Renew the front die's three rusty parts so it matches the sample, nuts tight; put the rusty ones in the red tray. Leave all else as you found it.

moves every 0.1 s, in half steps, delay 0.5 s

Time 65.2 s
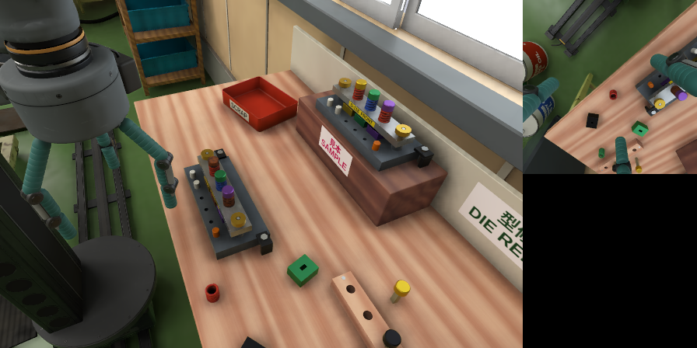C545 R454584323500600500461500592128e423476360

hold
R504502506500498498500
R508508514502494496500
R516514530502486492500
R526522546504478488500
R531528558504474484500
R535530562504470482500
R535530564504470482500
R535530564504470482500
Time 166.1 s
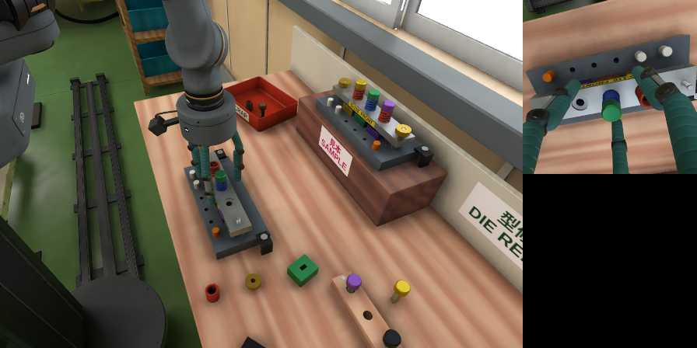C545 R478625370500600500420500559080e459494374

hold
hold
hold
hold
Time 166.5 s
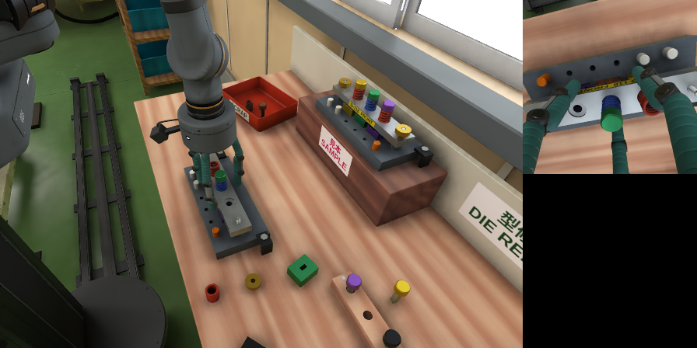C545 R477628370500600501420500559078e461498373

hold
R500488500
R500474500
R500448500500500500500
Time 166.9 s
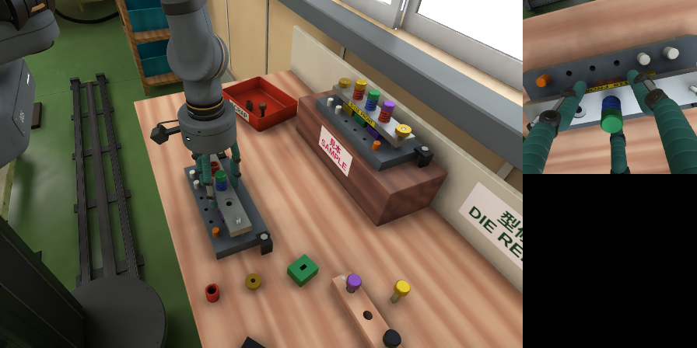C545 R477629370500600500420500560064e462498373

R504432500
R524440510
R548468521
R564500527
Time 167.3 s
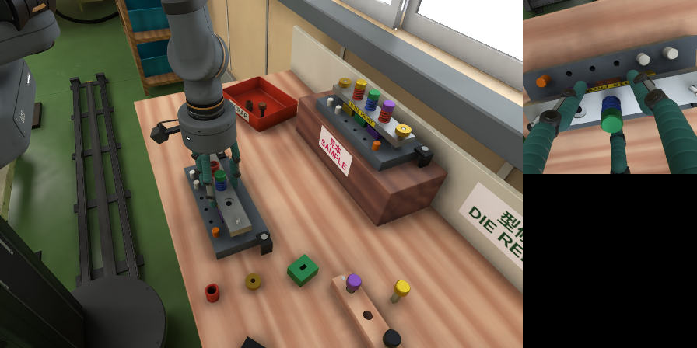C545 R477627370499600500420499560063e461497373

R564520529
R562526527502500496500
R560526527
R558530525
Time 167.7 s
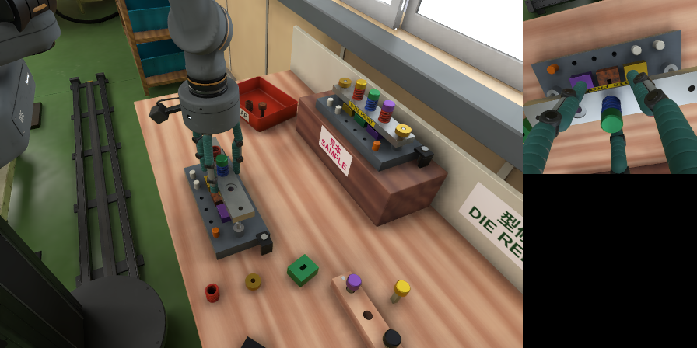C545 R482617372499600500420499560063e458491376

R556534525
R548538521
R538540516
R522534510
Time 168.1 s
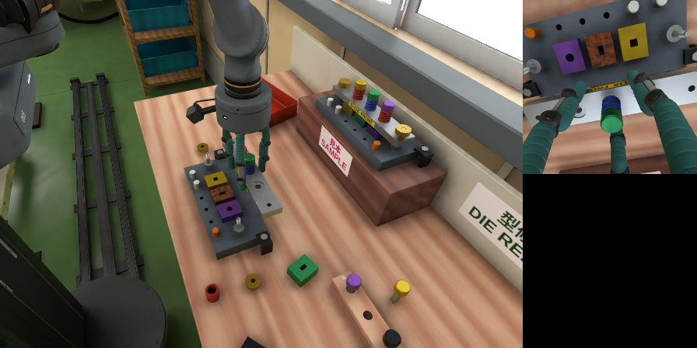C545 R494623377499600500420499560063e465497378

R510526504
R504516500
R500506500
R500498500
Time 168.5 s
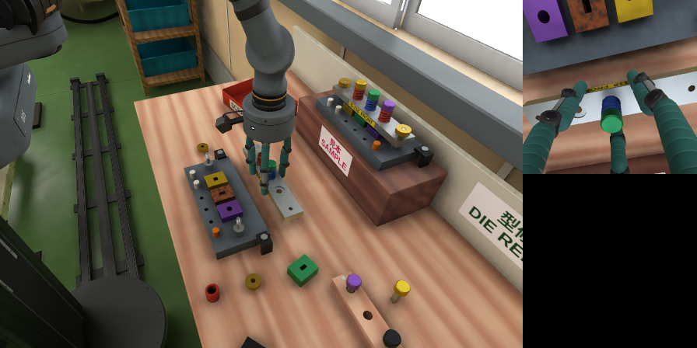C545 R505633382499600500420499560063e473508381

hold
hold
R500504500500500498517
R500500500
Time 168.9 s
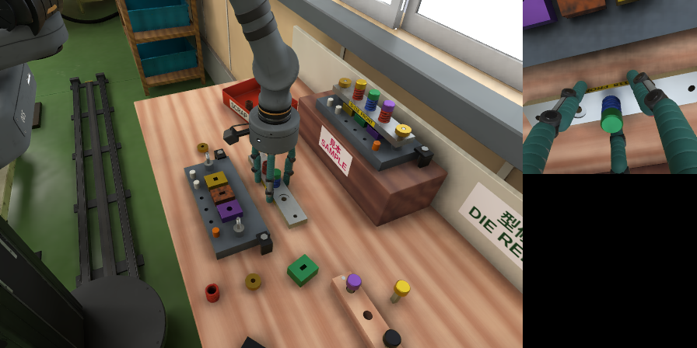C545 R507640383500600501420500560063e477515382

R500500500
hold
hold
hold
hold
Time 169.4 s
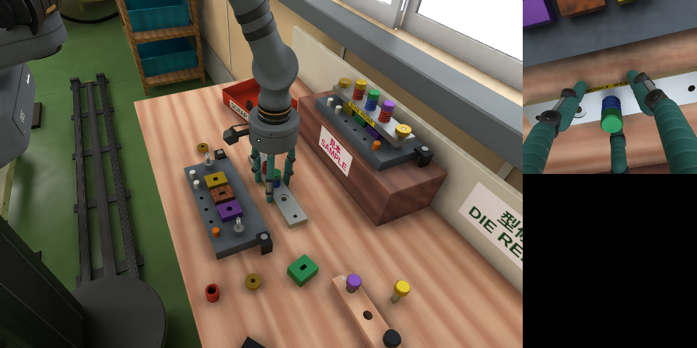C545 R507640383500600500420500560064e477516382

hold
R500482500
R500464500
R498444500
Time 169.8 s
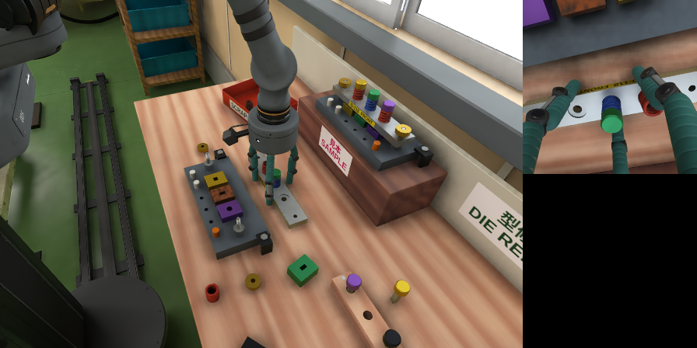C545 R507640383501600500420500560080e477516382

R496432500502500502486
R494420498502502502500
R486418494504508502500
R456428486514522508500
R424446475522538516500e463452450
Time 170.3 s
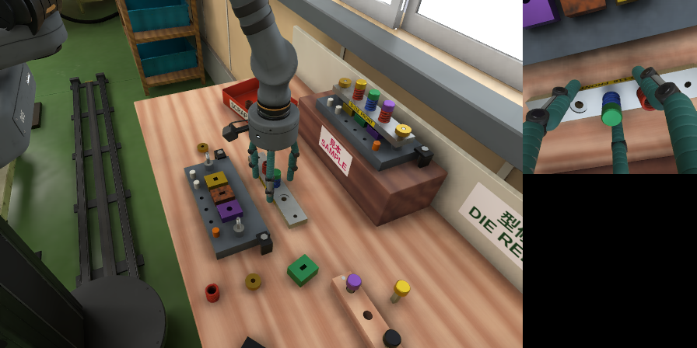C545 R507635383501600500420500560080e474510382

R406480469528548522500e475476434
R400510469528552524500e489500426
R414536473524546524500
R432546481518534520500
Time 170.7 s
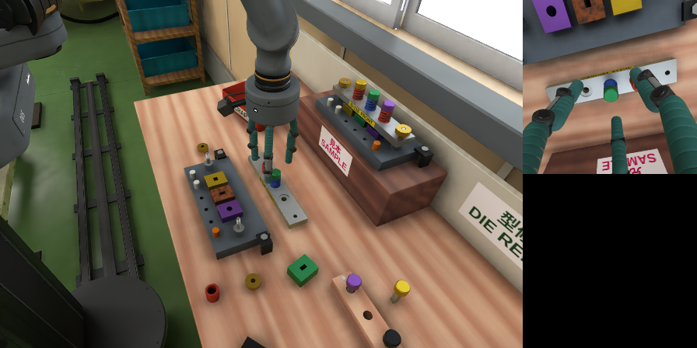C545 R505618383500600503422498563066e467496379

R462542490510518512500
R484532496504506506500
R496518498
hold
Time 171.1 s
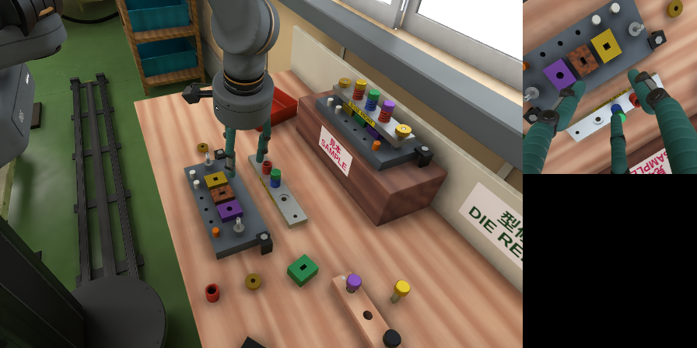C545 R488614377491597521446478581066e463493368

hold
hold
R502514500
R502528500498502500500
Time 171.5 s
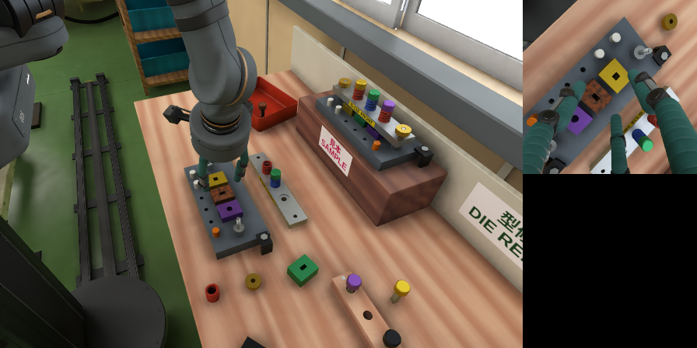C545 R478623375486594532463465586066e466500359

R502532500
R500526498
R500520498
R500514500500500500480
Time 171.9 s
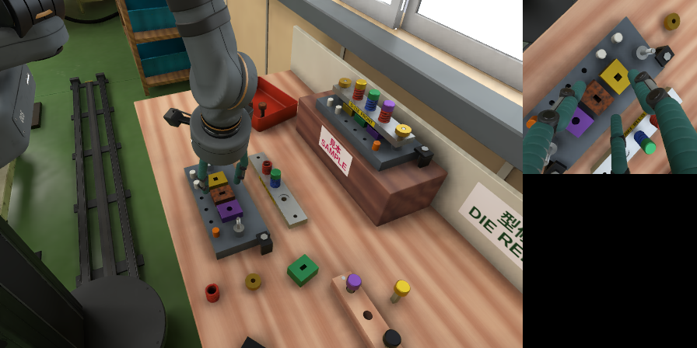C545 R478624374486594532463465586066e467501359

hold
R500504500
hold
hold
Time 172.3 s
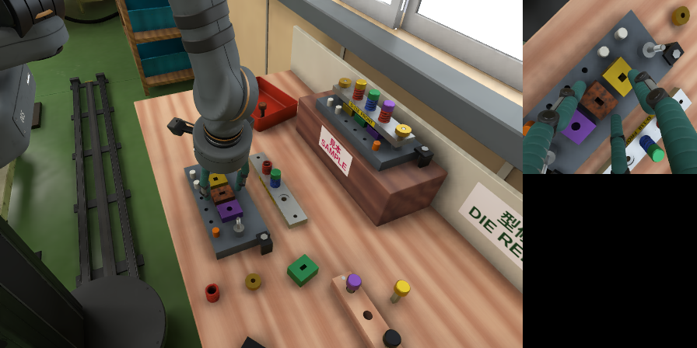C545 R478630374486594531463466587066e469505358

hold
hold
hold
hold
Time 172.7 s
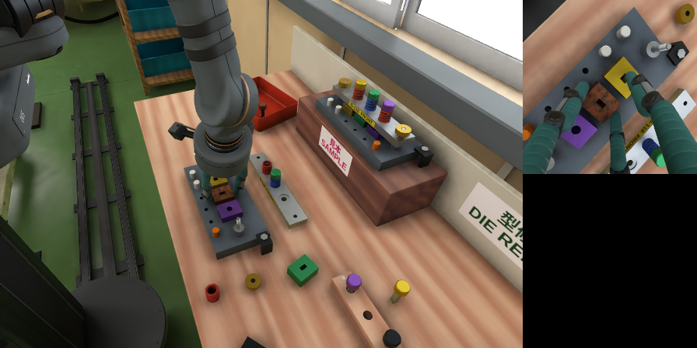C545 R478632374486594531463466587055e469507358

R500484500
R500466504
R504436522500504498500
R507420548500506498500
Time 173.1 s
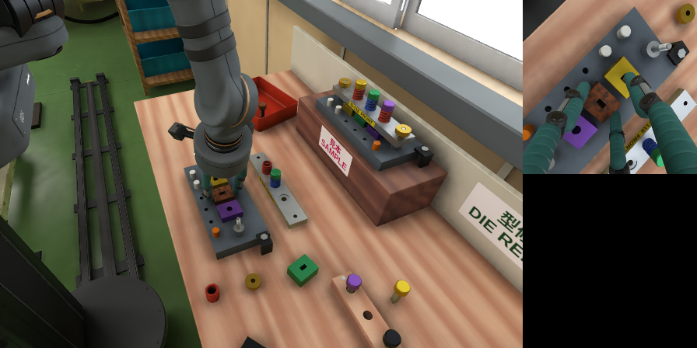C545 R478632374486594531463466587054e469507358

R511440576500510500500
R517466598500514500500
R519486608500516500500
R519494608500516500500
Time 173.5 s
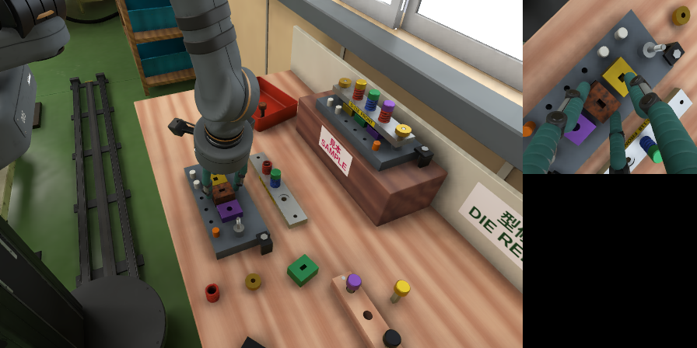C545 R479628375486594531464466587054e469505358

R519496608500518500500
R519498608500518498500
R519498610500516498500
R519498610500516498500
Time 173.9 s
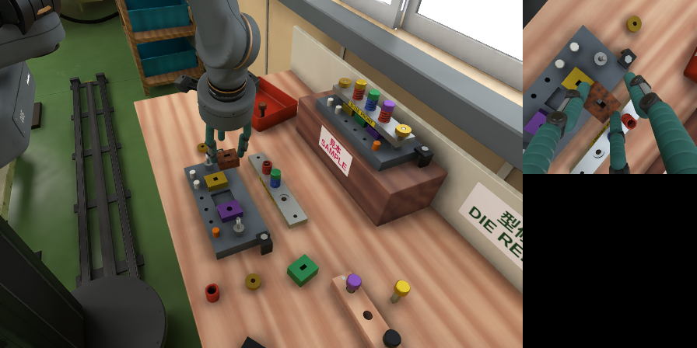C545 R482617392489594531471467590054e463495371

R521498608500516498500
R521498608502518498500
R521496608502518498500
R519496608502516498500
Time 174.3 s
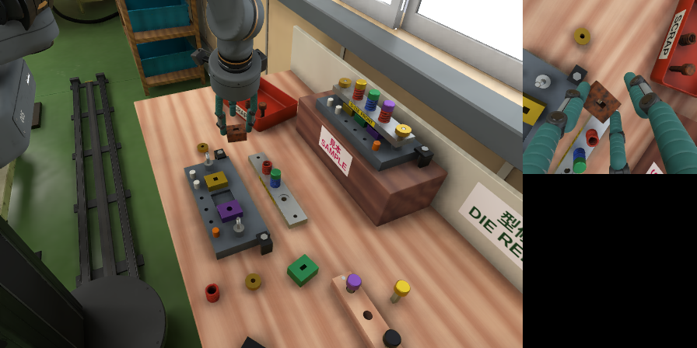C545 R486616418494595532484468593054e460496392

R519498608502516498500
R521498608502516498500
R521498608502516498500
R521502604502516498500
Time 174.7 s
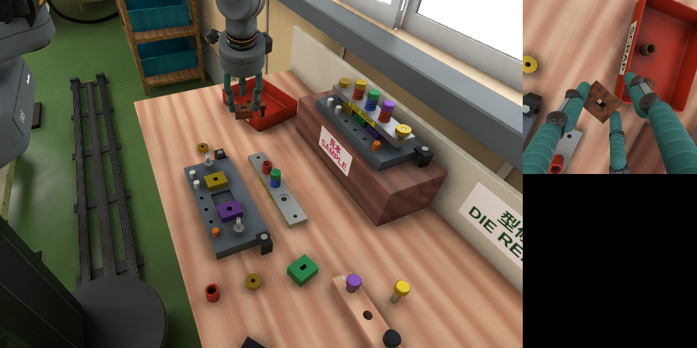C545 R490616439497595532494468595054e459498403

R519510592504516498500
R515518576504512498500
R512522546502508498500
R508520518
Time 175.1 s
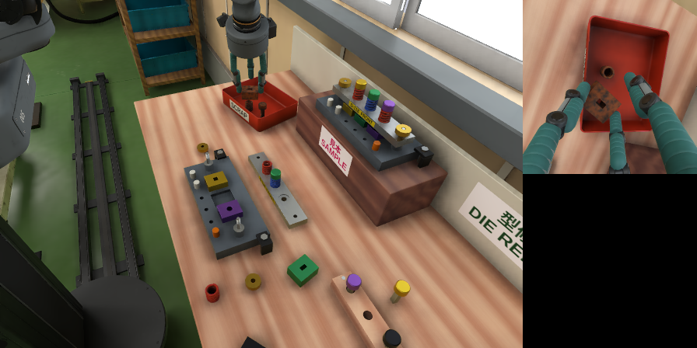C545 R493616462501595532505468595054e457503416

R506510500
R504502496
R502498498
hold
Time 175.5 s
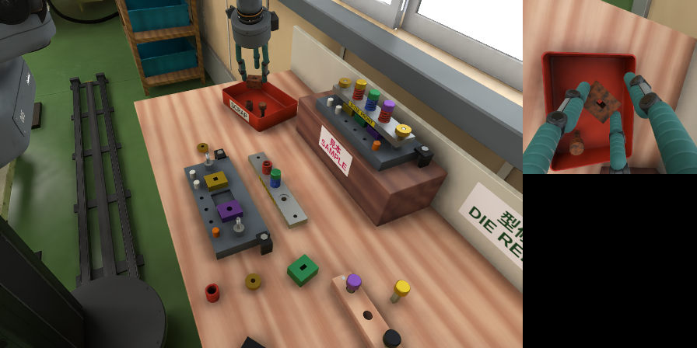C545 R496620481505594532515467593054e456515428

hold
R500506498
R498518498500498500500
R498532498
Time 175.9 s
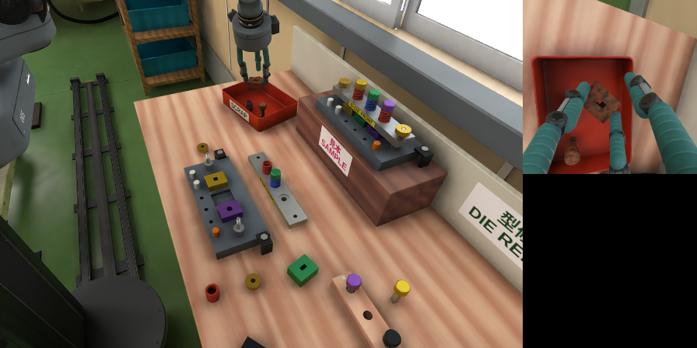C545 R497622482506594533515466593054e456516429

R498546498
R498544500
R500534500
R500522500
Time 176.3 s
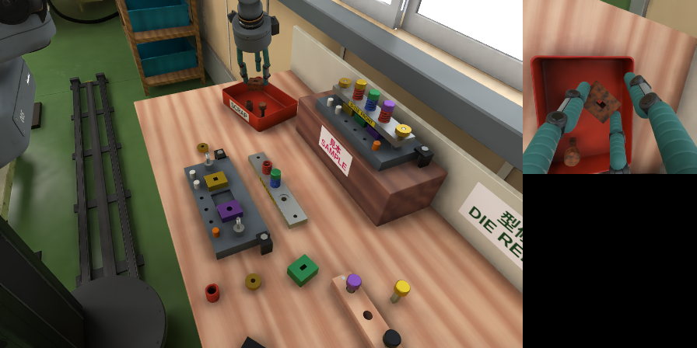C545 R497623482506594533515467593054e456516429

R500518498
R500508500
hold
hold
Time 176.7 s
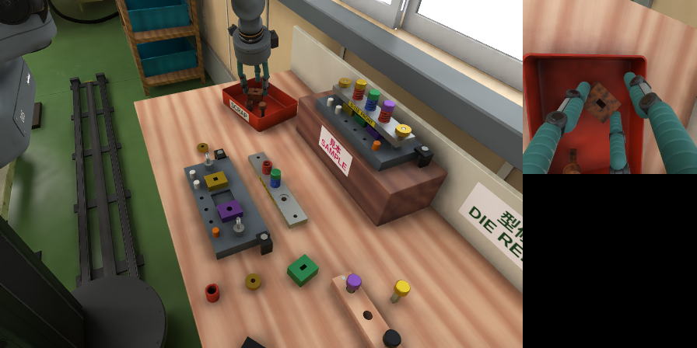C545 R497632482505594533514466593054e458523430

hold
hold
R498502500
hold
hold
